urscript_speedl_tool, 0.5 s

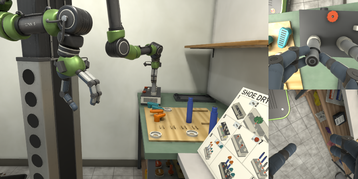R -149 157 546, 35 93 -12, 88 -37 -31, 60, tips 0 -39 145, 12 38 146, -12 38 146. L 147 215 1346, -4 100 -3, 20 4 98, 15, tips 0 17 145, 12 -14 147, -12 -15 146. Base. Camera 396, 0 21 98, 100 -1 0

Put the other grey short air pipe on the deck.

speedl(in_tool([-0.002, -0.001, 0.000, 0.00, 0.00, 0.00]), a=5) # right
rq_move(134) # right
set_thumb([0.000, 0.000, 0.000]) # right
set_index([0.000, 0.000, 0.000]) # right
set_middle([0.000, 0.000, 0.000]) # right
speedl(in_tool([0.001, 0.000, 0.054, 0.00, 0.00, 0.00]), a=5) # left
rq_move(254) # left
set_thumb([0.000, -0.005, -0.002]) # left
set_index([0.000, 0.002, -0.002]) # left
set_middle([0.000, 0.004, 0.000]) # left
set_base([0.000, 0.000, 0.000])
